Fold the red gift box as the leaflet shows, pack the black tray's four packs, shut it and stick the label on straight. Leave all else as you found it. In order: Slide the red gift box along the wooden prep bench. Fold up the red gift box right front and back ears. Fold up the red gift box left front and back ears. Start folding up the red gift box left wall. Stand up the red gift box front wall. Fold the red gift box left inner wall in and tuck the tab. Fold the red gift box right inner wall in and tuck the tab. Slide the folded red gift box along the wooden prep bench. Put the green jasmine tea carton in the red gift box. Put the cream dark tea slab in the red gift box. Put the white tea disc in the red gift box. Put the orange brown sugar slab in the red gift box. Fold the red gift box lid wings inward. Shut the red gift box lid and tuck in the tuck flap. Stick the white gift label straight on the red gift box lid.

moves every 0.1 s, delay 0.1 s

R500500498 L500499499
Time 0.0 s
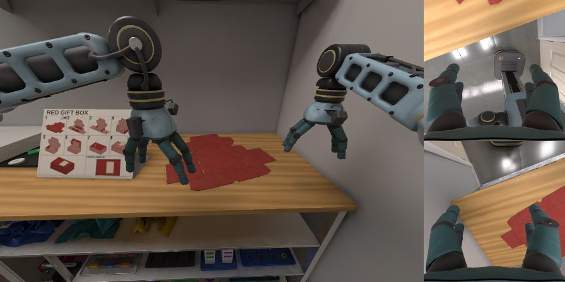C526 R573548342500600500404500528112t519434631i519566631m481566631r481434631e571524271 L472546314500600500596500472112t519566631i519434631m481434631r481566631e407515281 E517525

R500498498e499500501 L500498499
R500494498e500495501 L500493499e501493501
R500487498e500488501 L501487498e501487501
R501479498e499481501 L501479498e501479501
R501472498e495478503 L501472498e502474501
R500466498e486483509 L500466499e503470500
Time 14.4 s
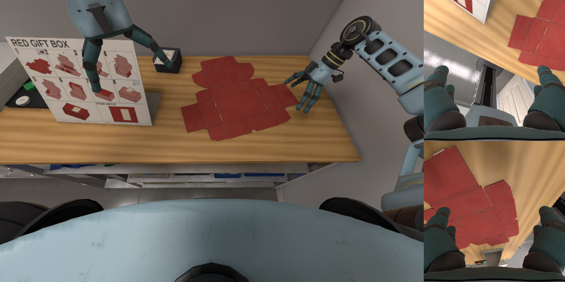C563 R583604355464593488499487401112t519425625i519577625m481577625r481423625e612553285 L457556322506600492584499554112t519574626i519422624m481422624r481578624e400504270 E500563

Rt500511505i500486506m500486506r500514506 L526562536495457497500t500489504i500512506m500512506r500487506e523515536
Rt500511502i500488504m500488504r500512504 L526562537495457497500t500489501i500513503m500513503r500487503e521523537
Rt500506501i500492502m500492502r500508502 L526562537495457496500t500494500i500513501m500513501r500488501
Rt500504499i500494500m500494500r500506500 L526562536495456496500t500495500i500506500m500506500r500494500
Rt500504500i500495500m500495500r500505500 L526562536495456496500i500504500m500504500r500495500e523534533
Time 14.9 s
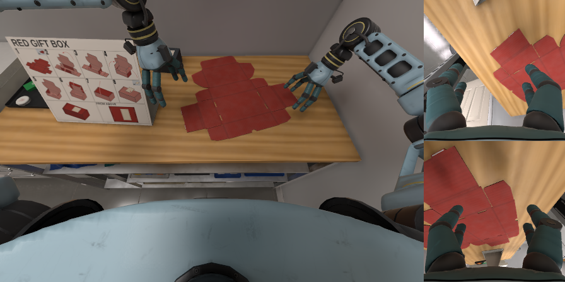C563 R583605355464593489499488401106t519440631i519562631m481562631r481438631e612553285 L468579337515598490543503590103t519559631i519439631m481439631r481561631e409512286 E500563

Rt500501500i500499500m500499500r500501500 L526562536495456497500t500493501i500508502m500508502r500492502e526537532
Rt500508501i500488502m500488502r500512502 L525560535495458497500t500499500i500501500m500501500r500499500e528537529
Rt500501500i500499500m500499500r500501500 L522552530496463497500i500500499m500500499r500500499
Rt500506501i500490502m500490502r500510502 L517540523498471497500i500498499m500498499r500502499
Rt500498499i500503499m500503499r500497499 L510524513499482498500
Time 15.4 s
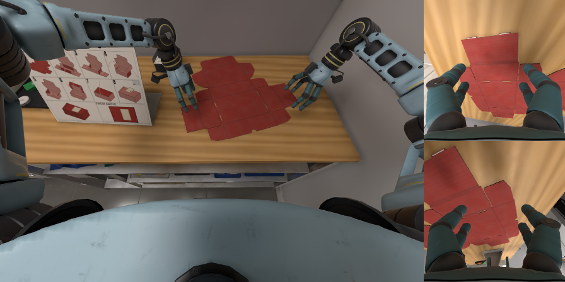C563 R583605355464593489499488401091t519446632i519553632m481553632r481447632e612553285 L479606353525597493480512597095t519556631i519444631m481444631r481555631e420526298 E500563

L504511506
Rt500497499
hold
Rt500499500
hold
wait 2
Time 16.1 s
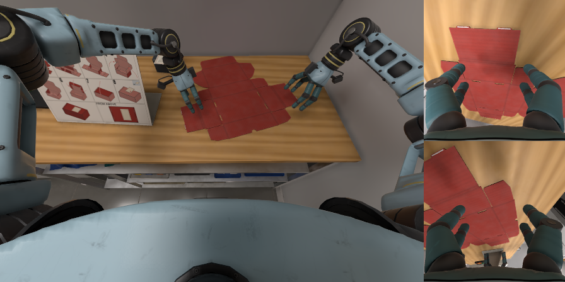C563 R583605355464593489499488401096t519444631i519556631m481556631r481444631e612553285 L481610355526596496469513594096t519556631i519444631m481444631r481556631e423529301 E500563

L498499498
hold
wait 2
R492501514503511503500
R485502530505523507500
R480504542506532510500
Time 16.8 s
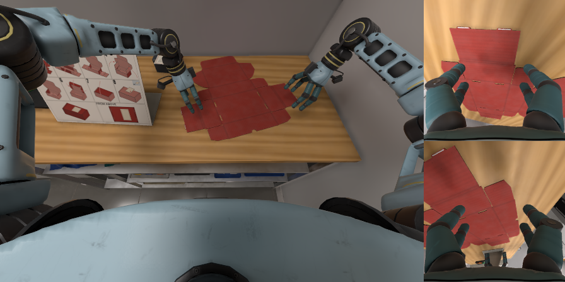C563 R582605356463592490497488401096t519444631i519556631m481556631r481444631e612553285 L481610355526596496469513594096t519556631i519444631m481444631r481556631e422529301 E500563

R478504547506535511500
R477504548507536511500
R476504548507536511500
R476504548508536511500
R476504548508536512500
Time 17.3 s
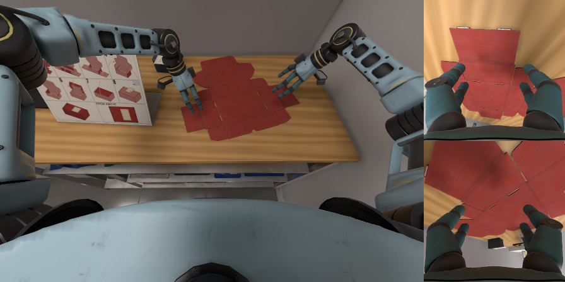C563 R573607376452586518453492412096t519444631i519556631m481556631r481444631e607557289 L481610355526596496469513594096t519556631i519444631m481444631r481556631e422529301 E500563

R476503548508536512500
R477505545507534511500 L499501499
R483513532505525508500 L499510501
R490521517 L498521503501500500500
R496528505 L499529503
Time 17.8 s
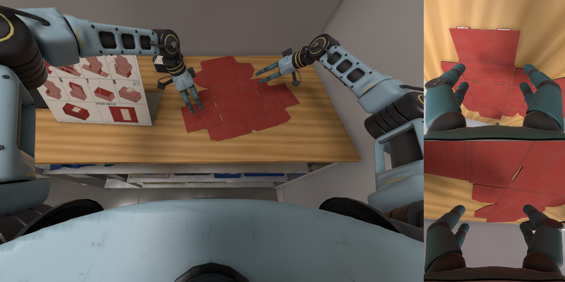C563 R564609396455576548419488443096t519444631i519556631m481556631r481444631e601560293 L481611355526596496469513594096t519556631i519444631m481444631r481556631e423530301 E500563

R499531499 L500532500
R499526497 L500526499
R498519496 L500519497
R498510496 L500510497
R497503495 L500503496
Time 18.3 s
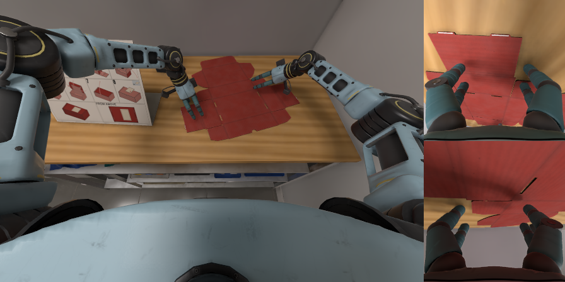C563 R563621397456574551416487446096t518444631i519556631m481556631r481444631e599565294 L481622356526596496469512594096t519556631i519444631m481444631r481556631e424536303 E500563

R497502493500500500500 L500502494e496506500
R496501489499499500500t501502501 L501502491e493506499
R496501478498494499500t502503501 L501501482499500499500e488505498
R497501467496488498500 L501500473t501496501
R496501458494484498500t502504501 L496500468499501499500t501495501
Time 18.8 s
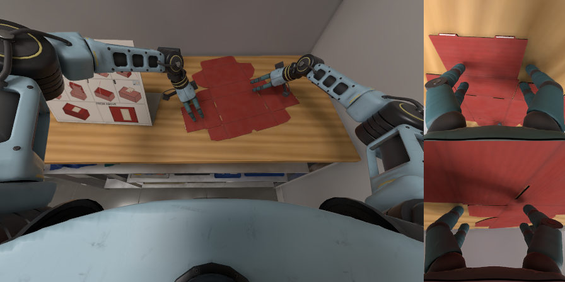C563 R562621394457574551417489445098t517442631i519556631m481556631r481444631e602565292 L481623354526597497469511595100t518560630i519444631m481444631r481556631e422536302 E500563

R494501454493483497500t502504501 L491500468498502499500t501494501
R492501453493484496500t502505501 L485501470498504499500t500494501e477498490
R489501454493484496500 L481501472498504500500e474503489
R488502454493485496500t502506501 L480501474499504500500e474504488
R488502454493484496500 L479501474499504500500t500496501
